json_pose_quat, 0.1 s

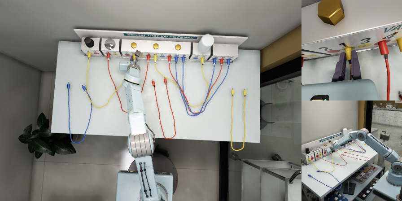R 823 139 59, 76 0 -64, 0 -100 0, 13. Base. Camera 493 35 1264, 9 1 -100, 5 -100 0
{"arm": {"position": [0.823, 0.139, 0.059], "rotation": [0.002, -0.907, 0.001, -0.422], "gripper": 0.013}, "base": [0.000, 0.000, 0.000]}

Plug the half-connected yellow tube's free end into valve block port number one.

{"arm": {"position": [0.823, 0.140, 0.059], "rotation": [0.003, -0.907, 0.000, -0.420], "gripper": 0.000}}
